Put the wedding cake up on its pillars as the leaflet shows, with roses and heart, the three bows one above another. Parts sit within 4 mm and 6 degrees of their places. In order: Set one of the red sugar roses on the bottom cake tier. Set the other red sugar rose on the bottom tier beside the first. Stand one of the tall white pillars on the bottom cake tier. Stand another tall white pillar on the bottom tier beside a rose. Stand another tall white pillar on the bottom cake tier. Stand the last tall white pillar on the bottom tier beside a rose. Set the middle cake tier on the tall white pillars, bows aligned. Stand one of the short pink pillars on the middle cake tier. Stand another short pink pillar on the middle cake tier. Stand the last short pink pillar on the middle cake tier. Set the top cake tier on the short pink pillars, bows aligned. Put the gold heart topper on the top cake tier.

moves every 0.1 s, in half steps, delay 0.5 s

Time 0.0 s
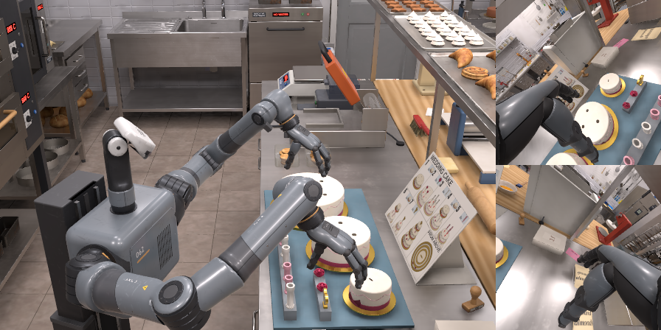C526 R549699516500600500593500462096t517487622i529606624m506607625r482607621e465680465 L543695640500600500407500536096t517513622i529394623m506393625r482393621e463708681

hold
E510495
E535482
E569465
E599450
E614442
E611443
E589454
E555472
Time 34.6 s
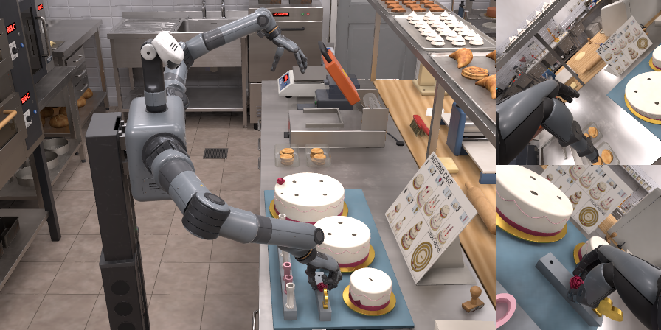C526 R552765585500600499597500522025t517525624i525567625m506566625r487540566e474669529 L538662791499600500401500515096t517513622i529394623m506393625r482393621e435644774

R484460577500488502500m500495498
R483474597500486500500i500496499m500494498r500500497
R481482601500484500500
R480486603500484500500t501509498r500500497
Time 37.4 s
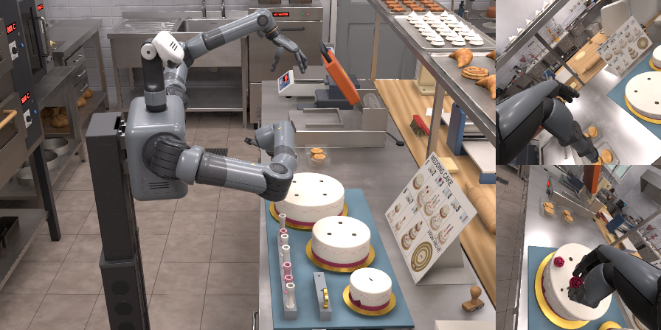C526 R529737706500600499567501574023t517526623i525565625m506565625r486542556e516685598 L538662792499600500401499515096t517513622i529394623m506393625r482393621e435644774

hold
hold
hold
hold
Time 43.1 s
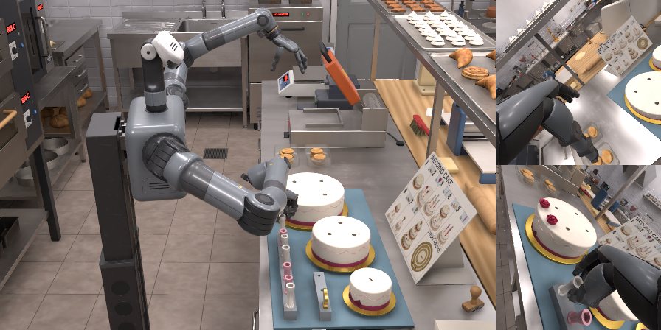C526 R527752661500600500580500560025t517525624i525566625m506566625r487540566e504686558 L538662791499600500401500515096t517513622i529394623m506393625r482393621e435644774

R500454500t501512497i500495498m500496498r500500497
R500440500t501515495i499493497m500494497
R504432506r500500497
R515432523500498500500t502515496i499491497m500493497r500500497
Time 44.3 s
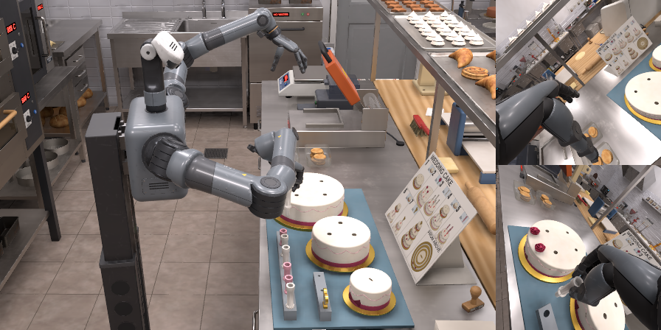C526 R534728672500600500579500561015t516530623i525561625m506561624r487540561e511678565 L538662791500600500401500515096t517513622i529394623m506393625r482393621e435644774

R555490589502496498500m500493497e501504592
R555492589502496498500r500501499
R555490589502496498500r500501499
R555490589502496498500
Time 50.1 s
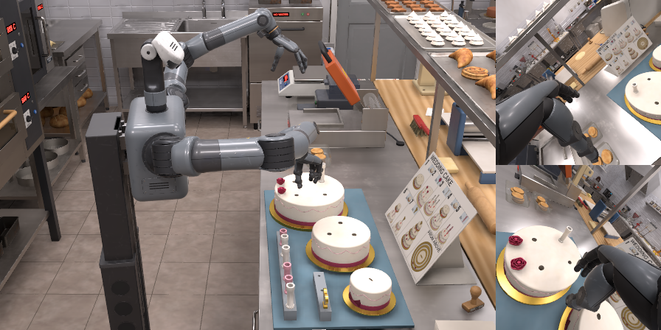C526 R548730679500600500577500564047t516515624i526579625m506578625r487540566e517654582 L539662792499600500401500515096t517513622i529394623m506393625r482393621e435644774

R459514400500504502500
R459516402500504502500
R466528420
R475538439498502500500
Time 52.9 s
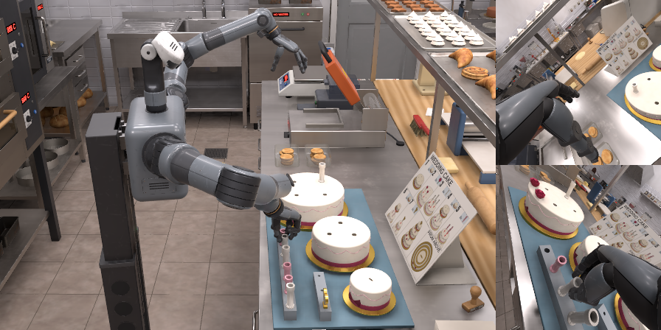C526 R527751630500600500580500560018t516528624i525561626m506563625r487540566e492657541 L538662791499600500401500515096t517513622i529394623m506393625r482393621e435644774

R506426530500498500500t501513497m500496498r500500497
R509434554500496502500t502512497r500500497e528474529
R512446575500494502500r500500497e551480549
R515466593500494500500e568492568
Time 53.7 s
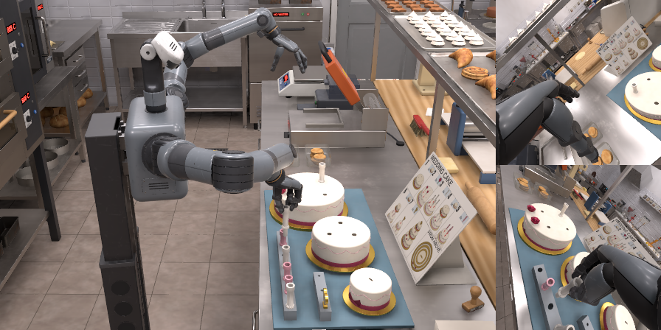C526 R528726639500600500579500561015t516529624i525560626m506562625r487540562e490647541 L538661791500600500401500515096t517513622i529394623m506393625r482393621e435644774

R515492601502494500500t502515496i499490497
R515492601502494500500m500494497
R516494603500494498500t502516495r500501499
R516494603500492498500
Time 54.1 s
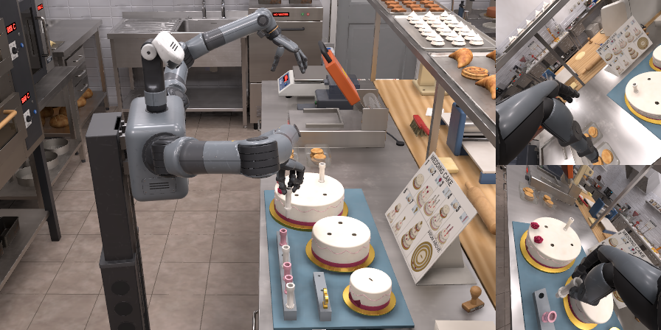C526 R532723661499600499576501565015t516529624i525560626m506562625r487540559e505646558 L539662792499600500401499515096t517513622i529394623m506393625r482393621e435644774

R516492603502492498500r500502499
R517492601502494498500
R517492601502494498500
R517492601502494500500
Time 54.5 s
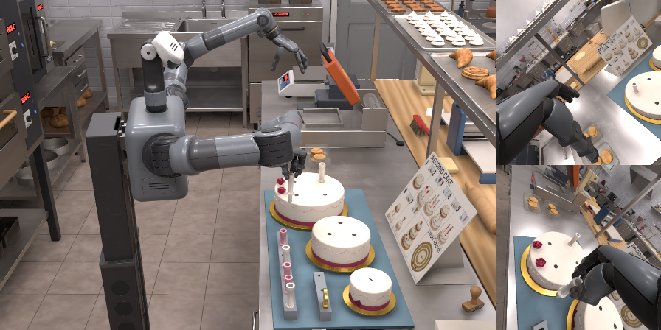C526 R535721683499600500573501568015t516529624i525560626m506562625r487541557e515649578 L538662791499600500401500515096t517513622i529394623m506393625r482393621e435644774

R517494599502494500500
R515510585502494498500
R512524565
R508528536502498498500t503515496i499489496
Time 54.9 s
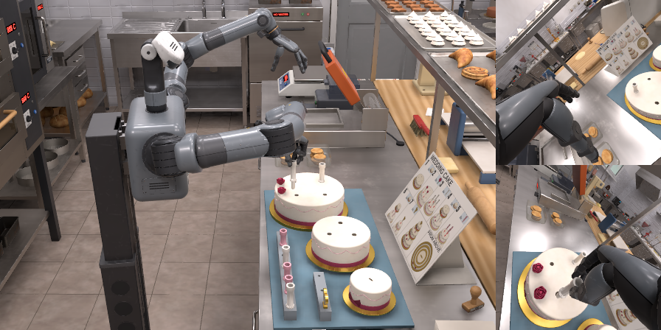C526 R539720706500600499570501572015t515530624i525560626m506562624r486543556e518652598 L539662791499600500401500515096t517513622i529394623m506393625r482393621e435644774

R505522510
R504516498t503513497i499490497
R502510496t503511497i499492497m500496498
R502506498
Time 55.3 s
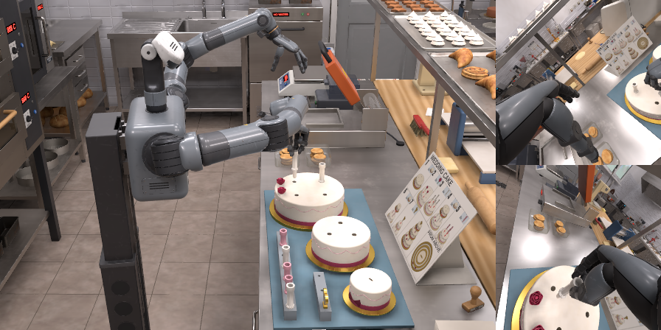C526 R542720726499600499566501575015t515530624i525560626m506562624r486543556e515657618 L539662792499600500401500515096t517513622i529394623m506393625r482393621e435644774

R500504500m500496499
Rt502512497
hold
hold
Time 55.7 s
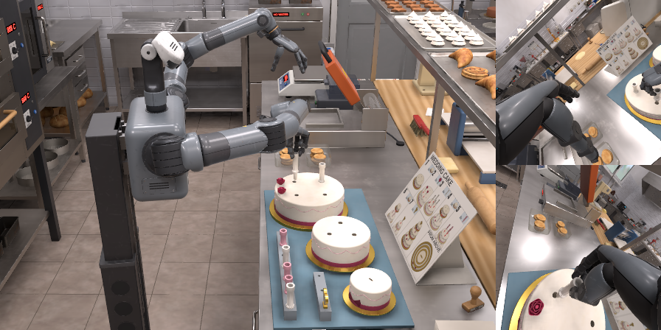C526 R543725729500600500566500575015t516529624i525560626m506562624r486543556e514660624 L538662791499600500401500515096t517513622i529394623m506393625r482393621e435644774

hold
hold
R498504500
R496508502502500502500
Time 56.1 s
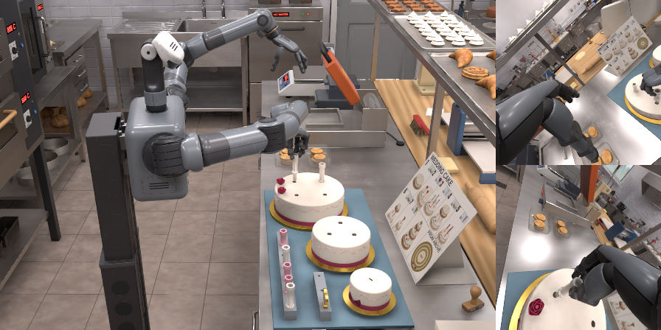C526 R543726729500600500566500575015t516529624i525560625m506561624r486543556e514661624 L539662792499600500401500515096t517513622i529394623m506393625r482393621e435644774

R496510502
R500508502
R504508500
R504510500
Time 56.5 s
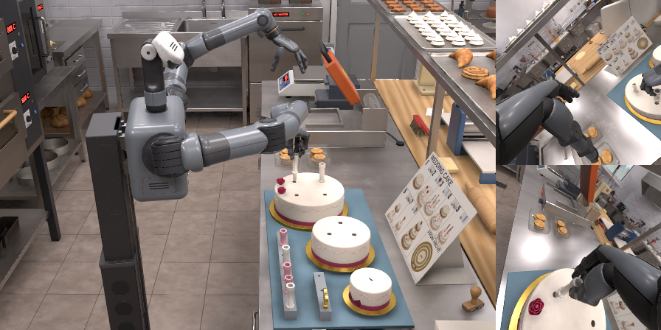C526 R543726729500600500566500575015t516529624i525560625m506561624r486543556e514661624 L539662791499600500401500515096t517513622i529394623m506393625r482393621e435644774

R502516500
R498524500
R498534498
R500536498
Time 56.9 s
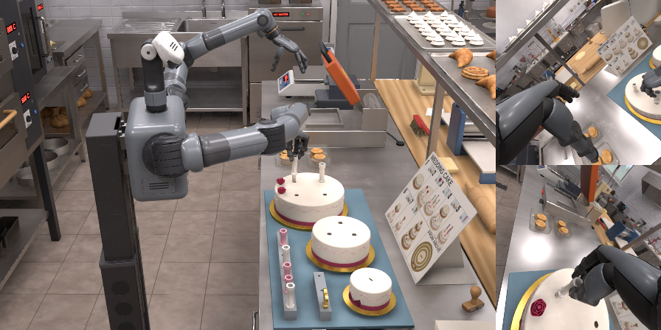C526 R542728729499600501566500575015t516529624i525560625m506561624r486543556e514662624 L539662791499600500401500515096t517513622i529394623m506393625r482393621e435644774

R500524500
hold
Rt502513497
Rt502515496i499491497m500495498
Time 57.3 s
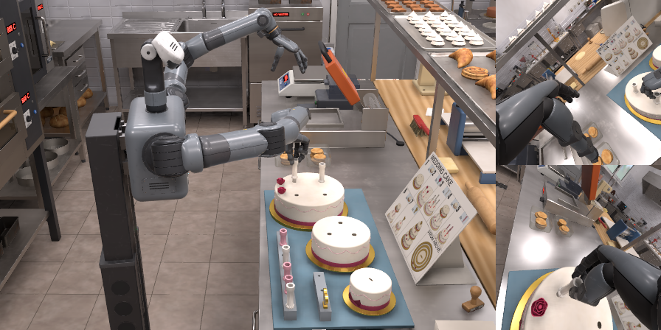C526 R543731729499600501566500575015t516529624i525560625m506561624r486543556e513664624 L538662791499600500401500515096t517513622i529394623m506393625r482393621e435644774

R500504500t502516496
hold
Rt502512497i499493498m500496498
R500502500t501504499i500498499m500499499
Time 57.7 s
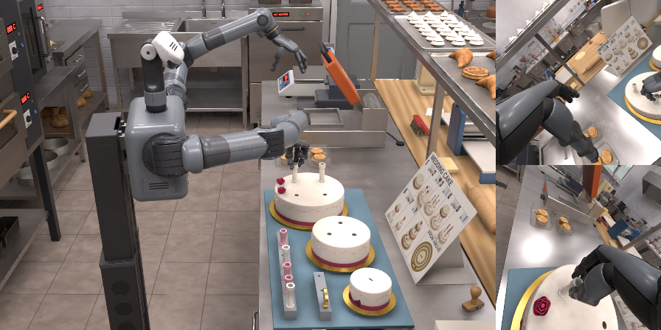C526 R543736729499600501566500575015t516529624i525559625m506561624r486543556e513666625 L538662791500600500401500515096t517513622i529394623m506393625r482393621e435644774

R500500500t500499500i500501500m500501500
R500496500t500499500i500501500m500501500
R500490500t500498500i500502500m500502500
R500474500t500498500i500502500m500503500
R498456494t501495500i501507500m500506500r500499502
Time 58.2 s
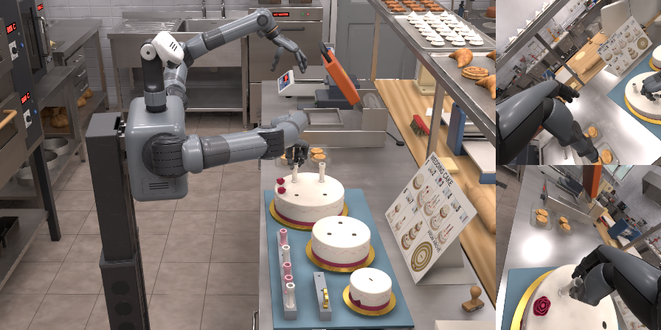C526 R543736729499600501566500575015t516529624i525560625m506562624r486543556e513666625 L538662791500600500401500515096t517513622i529394623m506393625r482393621e435644774

R497446478t501491499i501513499m500511500r500499505
R494450456500502500500t501488499i501515499m500513500r500499505
R490472426500504500500t501492499r500499505
R489496404500506500500t500496500r500499505
R488510392498506500500r500499504
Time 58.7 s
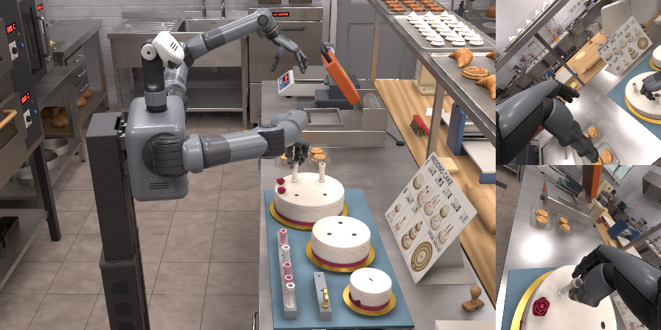C526 R543734729499600501566500575020t515526624i525562625m506564624r486543556e513665625 L539662792499600500401499515096t517513622i529394623m506393625r482393621e435644774

R486514391498506502500r500499504
R486514393498506502500
R486516395498506502500
R486514395498504500500
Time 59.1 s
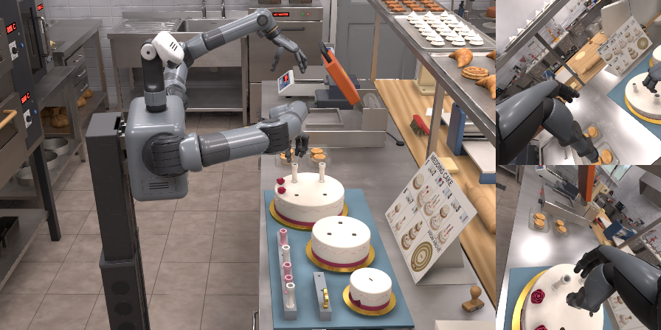C526 R541724721500600501567499574044t517516623i526576624m506577624r487542561e517658615 L538662792500600500401500515096t517513622i529394623m506393625r482393621e435644774

R486514393498504500500
R486514393498506502500
R486514393498506502500
R486512395498506500500
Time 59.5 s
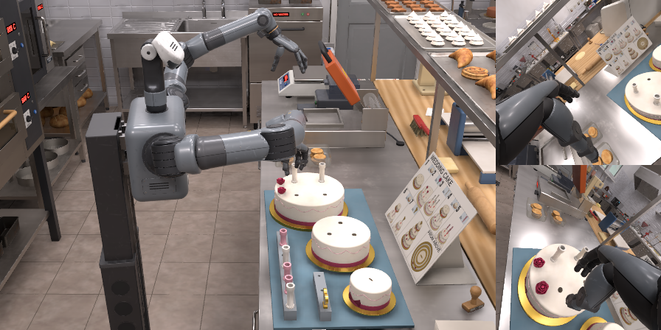C526 R538726698500600501570499571047t517515623i526578624m506578624r487540566e518653594 L539662791499600500401500515096t517513622i529394623m506393625r482393621e435644774

R484514395500506500500
R484512395500506500500
R486512395498506502500e436486419
R488512396498506502500e430484428
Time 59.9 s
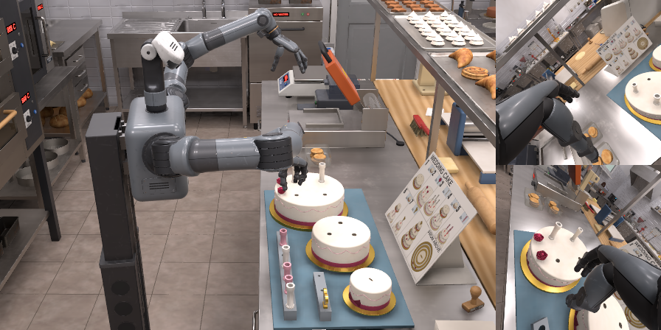C526 R535729675500600501573500568047t517515623i526578624m506578624r487540567e514651573 L539662791499600500401500515096t517513622i529394623m506393625r482393621e435644774

R486512397
R486514397500506500500
R487514401500506500500
R489526416498504500500
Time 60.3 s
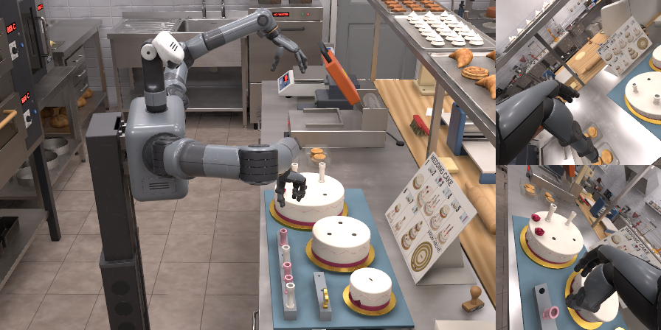C526 R532732652500600501576499565047t517515623i526578624m506578624r487540567e503650553 L539662791499600500401500515096t517513622i529394623m506393625r482393621e435644774

R493538438498504502500
R496540466
R499534488
R502522500
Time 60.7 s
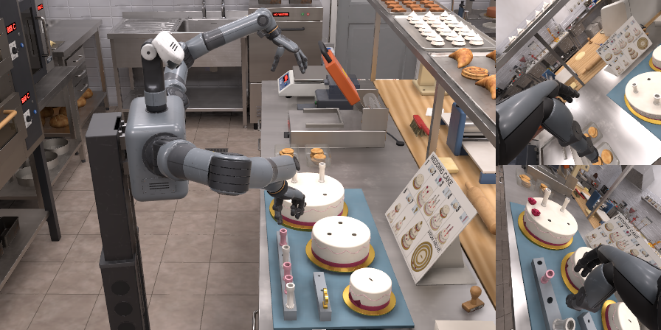C526 R529735629500600501579499562047t516515623i526578624m506578624r487540567e485647538 L539662791499600500401500515096t517513622i529394623m506393625r482393621e435644774

hold
hold
hold
hold
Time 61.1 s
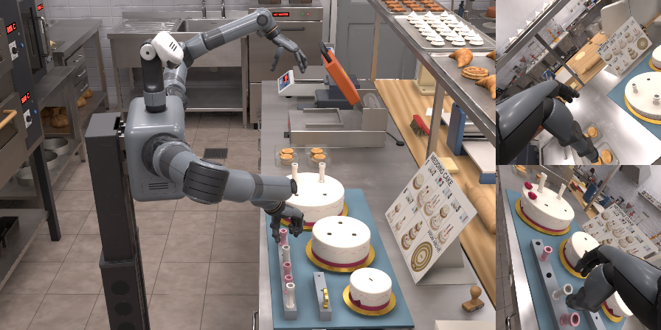C526 R527741615500600500580500560047t516515623i526578624m506578624r487540567e475648532 L538661791500600500401500515096t517513622i529394623m506393625r482393621e435644774

hold
R500514500t500503500i500498500m500498500
R498528498t500505500i500496500m500495500
R498532498i500496500
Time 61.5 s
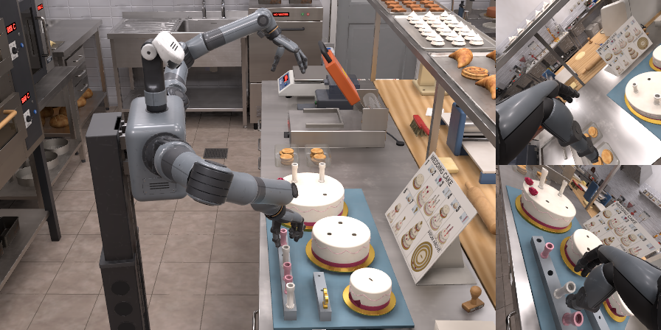C526 R527744615499600500580501560047t516515623i526578624m506578624r487540567e476649532 L539662792499600500401499515096t517513622i529394623m506393625r482393621e435644774

R500528500t500504500i500496500m500495500
R500518500t500504500i500496500m500495500
Ri500496500m500495500
Rt500504500i500496500m500495500
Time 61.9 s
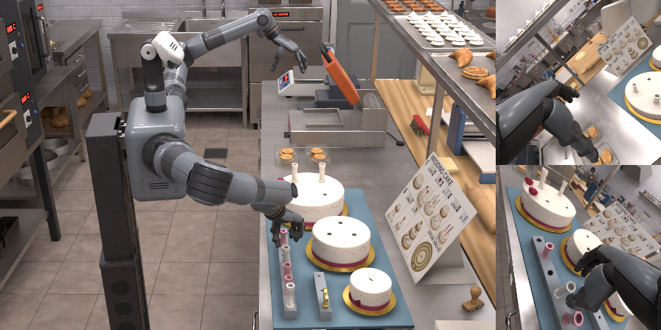C526 R527745615500600500580500560046t516515623i526578624m506578624r487540567e477649532 L538662791500600500401500515096t517513622i529394623m506393625r482393621e435644774

R500500500t500504500i500496500m500495500
Rt500504500i500496500m500495500
Rt500504500i500496500m500495500
Rt500504500i500496500m500495500
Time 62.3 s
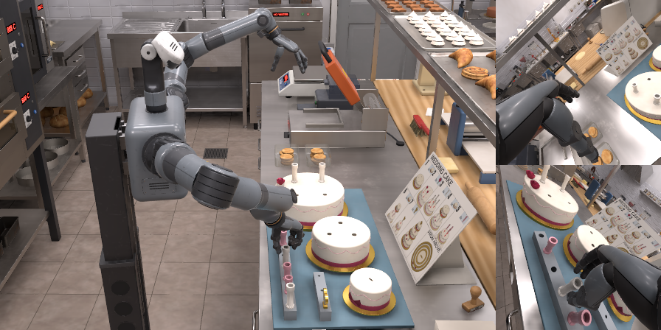C526 R527751615499600500580501560036t517520623i526573624m506572624r487540567e480652533 L539662791499600500401500515096t517513622i529394623m506393625r482393621e435644774

Rt500504500i500496500m500495500
Rt500504500i500496500m500495500
R500494500t500499500i500496500m500501500
R500474500i500496500
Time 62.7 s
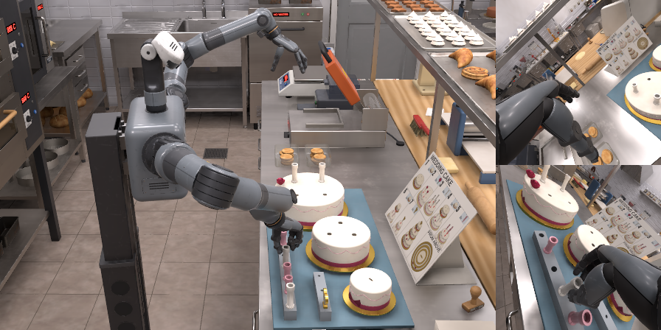C526 R527751615500600500580500560026t517525623i525568624m506566624r487540567e480652533 L538662791500600500401500515096t517513622i529394623m506393625r482393621e435644774

R500452500i500496500
R498436502t500503499i500501500m500498499
R503432510t501508499i500499499m500496499r500500499
R516438533r500500497e511480511
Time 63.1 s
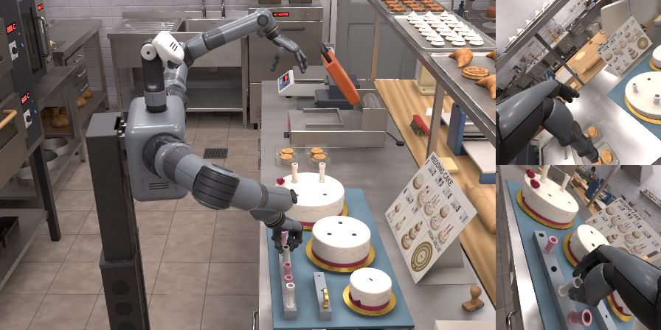C526 R527751615500600500580500560019t517527624i525564624m506562625r487540567e480652533 L539662791499600500401500515096t517513622i529394623m506393625r482393621e435644774

R529450561i500498499
R541466582t500507498i500497499m500495498r500500497
R545480594t500508498i500496499r500500497 L504502504500500500500
R547484598500498498500m500494498r500500497 L502502502
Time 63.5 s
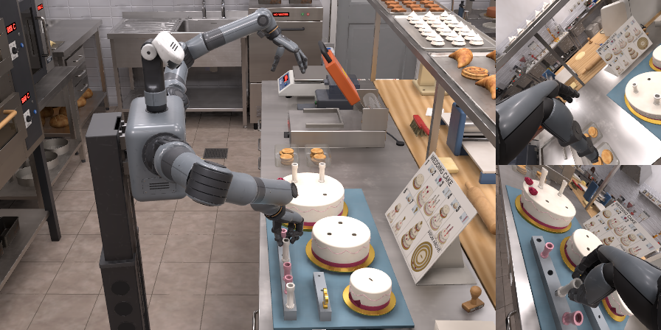C526 R527742615500600500580500560019t517526624i525560625m506563625r487540567e475648532 L539662791499600500401499515096t517513622i529394623m506393625r482393621e435644774

R545482598t500509498r500500497
R543482596t501510498i500496499r500500497e572500578
R543482594t501512497i500495499m500493497e565502585
R543482596r500501497e554504581
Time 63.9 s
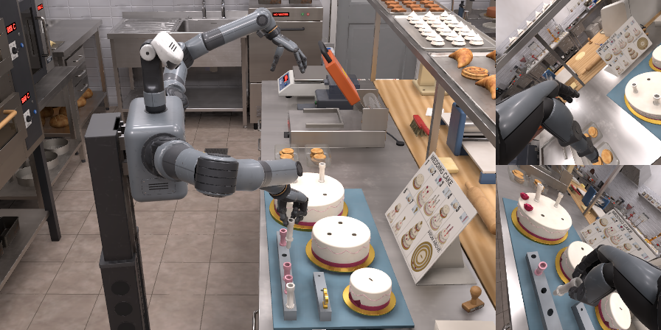C526 R533731626499600500580501560016t517529624i525561624m506562625r487540564e483646537 L538661791500600500401500515096t517513622i529394623m506393625r482393621e435644774

R545484596e547506584
R545484596
R545482596r500501499
R545482596
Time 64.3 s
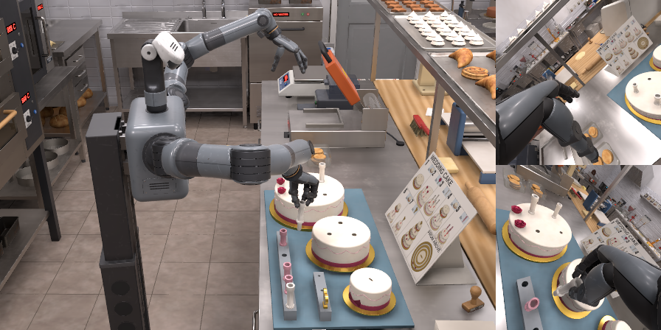C526 R543728648500600500580501560016t517529624i525561624m506562625r487540560e502647553 L539662791500600500401500515096t517513622i529394623m506393625r482393621e435644774

R545482596
R545482596
R545486592500498498500
R538502580
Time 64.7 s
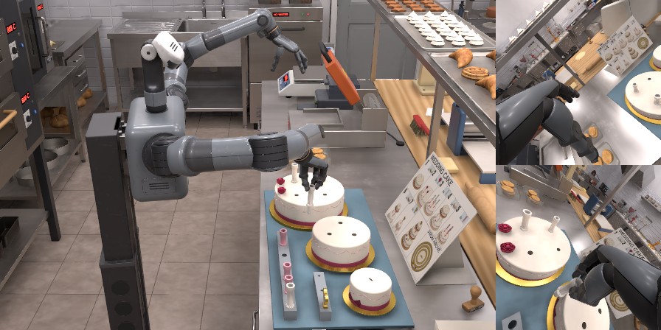C526 R553724668499600500580501560015t517529624i525560624m506561625r487541557e513648571 L539662792500600500401500515096t517513622i529394623m506393625r482393621e435644774

R529518561
R518524531
R506522508
R502516498
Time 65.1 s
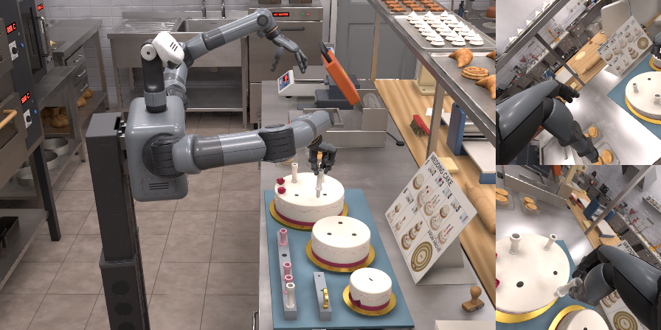C526 R562720689499600500580501560015t517529624i525560624m506561625r487542557e518651592 L538662791500600500401500515096t517513622i529394623m506393625r482393621e435644774

R502510498
R502506498502500500500
R500504500
hold
